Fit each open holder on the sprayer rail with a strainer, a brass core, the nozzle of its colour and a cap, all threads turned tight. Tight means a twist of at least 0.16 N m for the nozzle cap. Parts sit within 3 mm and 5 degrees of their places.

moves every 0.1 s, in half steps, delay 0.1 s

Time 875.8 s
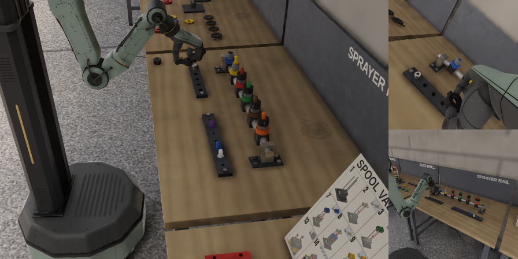C535 R496692637500600500595500531017t523531629i523580631m508554576r487552568e406696625

R596462493500514500500
R598468492500514498500
R600476492498514498500
R600482492498514498500
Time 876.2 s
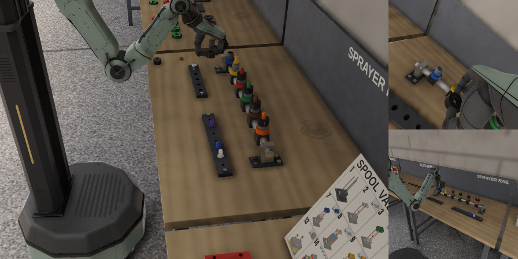C535 R514684636499600501597501522017t523531629i523580631m508554576r487552568e427689625

R592488494500514498500
R577496495500512498500
R554502496499508496500
R531506497499504496500
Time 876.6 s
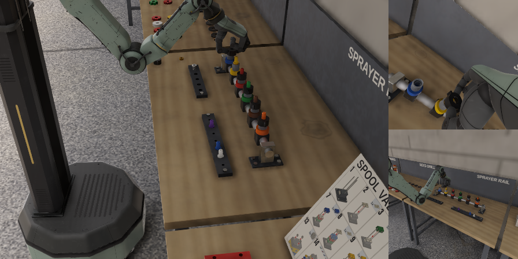C535 R536681634499600501599501512017t523531629i523580631m508554576r487552568e442681626

R513506499
hold
R500502500
hold
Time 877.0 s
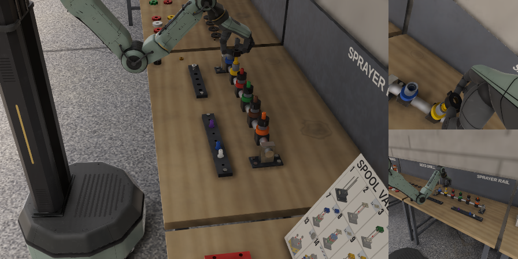C535 R539682634500600500599500511017t523531629i523580631m508554576r487552568e443680626

R500502500
R500506500
R500512500
R500518500
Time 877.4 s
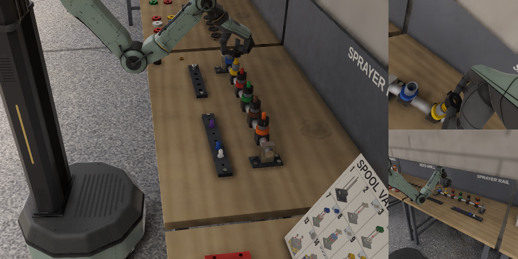C535 R539683634500600500599500511017t523531629i523580631m508554576r487552568e443680626

R500520500
R500522500
R500522500
R500520500
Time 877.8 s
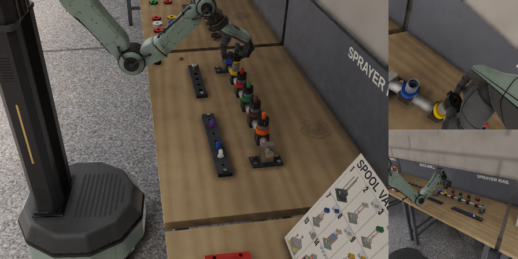C535 R539688634500600500599500511017t523531629i523580631m508554576r487552568e441682626

R500518500
R500516500
R500514500
R500510500
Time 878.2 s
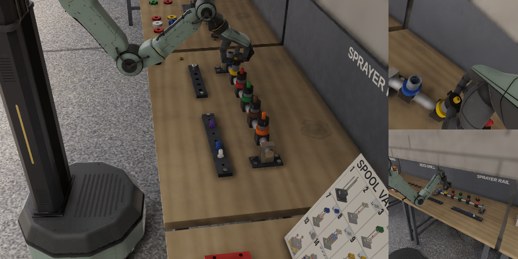C535 R539692634500600500599500511017t523531629i523580631m508554576r487552568e439683626

R500508500
hold
hold
R500502500t500503499i501496498
R500502500500498500500t500500501i500499500
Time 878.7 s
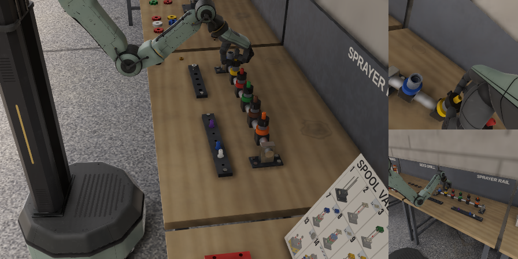C535 R539693634500600500599500511017t523531629i523580631m508554576r487552568e438683626

Rt500499500i500501500
Rt500499500
Rt500499500i500501500
Rt500498500
R500500500t500494500i499505500m500500501r500500501
R498496498500502500500t499491501i499510499m500499506r500498505
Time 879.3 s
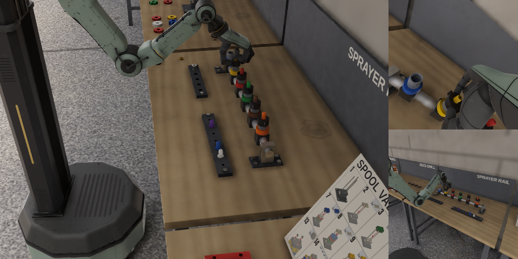C535 R539693634500600500599500511020t523529629i523582631m508554576r487552568e438684626

R495488495t497490507i498512505m500500507r500497508
R492482492t497490512i498509510m500500507r500497508
R488482491t498491515i498509516m499500506r500499506
R486486489t499490513i499508514m499499505r500499504
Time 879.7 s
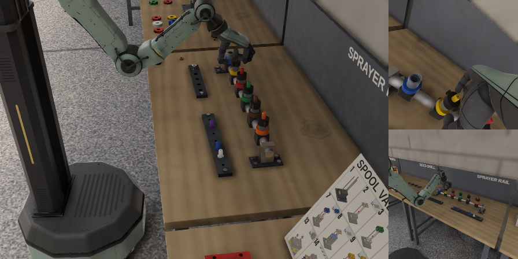C535 R538691633501600500599499511038t520518636i521595636m508554583r487549575e438683626

R487488487t502491508i500505508m500499505
R485488486t502493503i500508503m500499503
R479492485t500497501i500506501r500500501
R475496484t499497500
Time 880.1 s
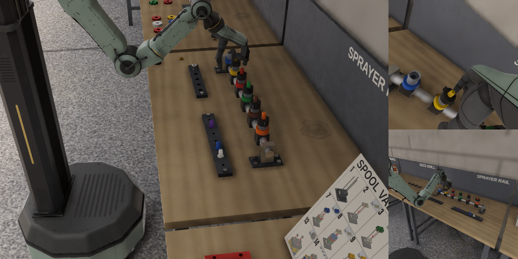C535 R535688630501600500599499511053t521506649i520604650m508553589r487548579e437684625

R470500487t498498500
R467500491
R472500496
R475500501
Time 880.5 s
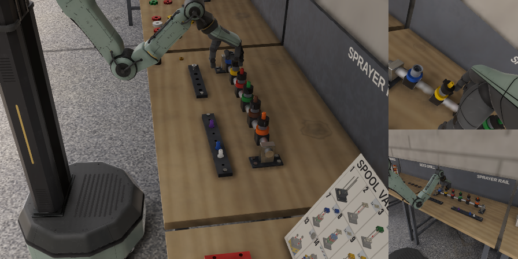C535 R529688628501600500599499511058t520504649i519609650m508553589r487548580e433686623

R474500504500500502500
R473500512
R474500525i501498500
R477500536i502497500
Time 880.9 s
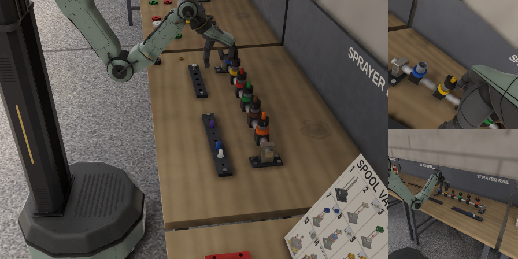C535 R523688628501600500600499510059t519504649i518610650m508553589r487548580e429688624

R490502543i503499500
R504502546
R520502539i502503500
R531502527i501504500
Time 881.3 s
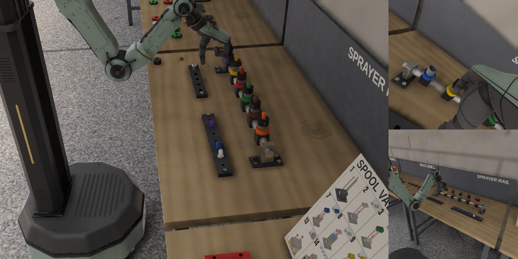C535 R520688635500600500600500510057t519504649i519605650m508553589r487548580e427689627

R538500513
R541500499i500505500
R537500484
R527500469
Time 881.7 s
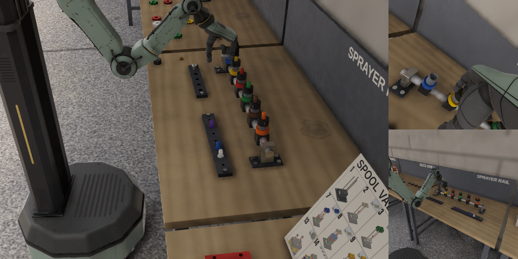C535 R527688640500600500599500511057t519504649i521607650m508553589r487548580e433686629

R515502460i499503499
R503500458i498502499
R487500460i498500500
R475500468i498499500
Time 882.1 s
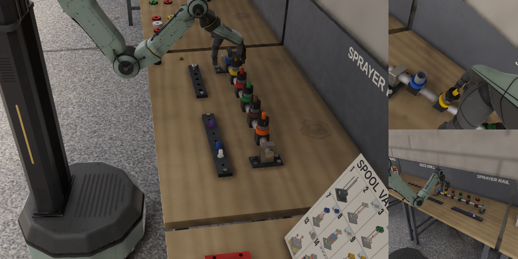C535 R531688633500600500599500511060t519504649i521611650m508553589r487548580e435685625

R465500482i498497500
R458502495i499496500
R460502512i499495501
R468500525i501494501
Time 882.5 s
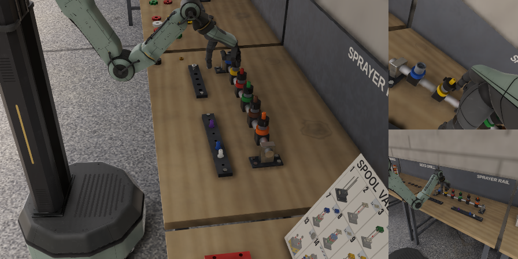C535 R525688627500600500599500510060t519503649i518613649m508553589r487548580e430688623

R479500538i502495501
R492502543i503497501
R508502545i503500500
R522502540i502501500
